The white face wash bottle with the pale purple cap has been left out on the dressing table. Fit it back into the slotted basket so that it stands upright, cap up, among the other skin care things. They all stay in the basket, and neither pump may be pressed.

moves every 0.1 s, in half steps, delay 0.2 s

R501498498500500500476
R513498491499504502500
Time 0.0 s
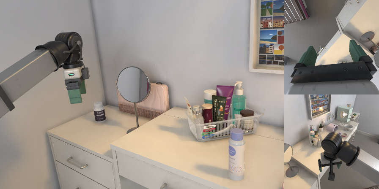C518 R435568473500600500494500600094e422527453

R532500483501510502500
R557500471501518504500
R577502461500526506500
R596504452500532508500
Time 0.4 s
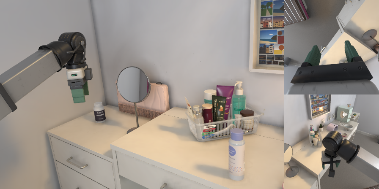C518 R439568471499600501499499600070e425527452

R609506445501536511500
R614508442503538511500
R615508443503538511500
R615508445503538511500
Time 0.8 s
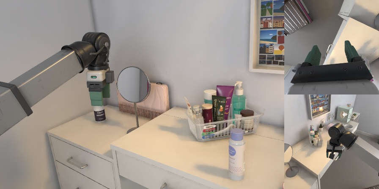C518 R459569461493600502522500597070e444528444

R615506445505538512500
R613508444507538511500
R614508442507536511500
R615510443507538511500
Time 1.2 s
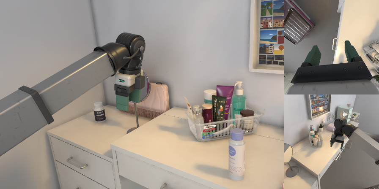C518 R480571451486599507545500589070e469531432

R617510446509538511500
R615510445510538509500
R615510445512538510500
R615510445512538510500
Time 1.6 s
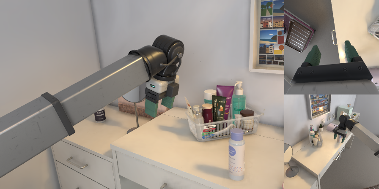C518 R506574439481596519570500572070e493533418

R616510447512538510500
R616510447514536508500
R616510447515536507500
R607510449515534505500
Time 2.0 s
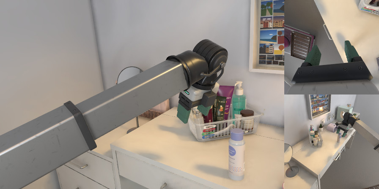C518 R530576428481593532586501550070e515537404

R595510456513532504500
R576508464511526503500
R553504476508518502500
R532500485504510501500
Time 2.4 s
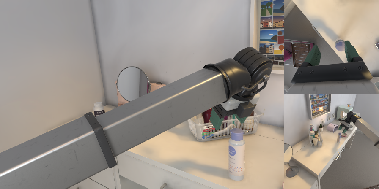C518 R551579419486588545596500529070e534541389

hold
hold
hold
hold
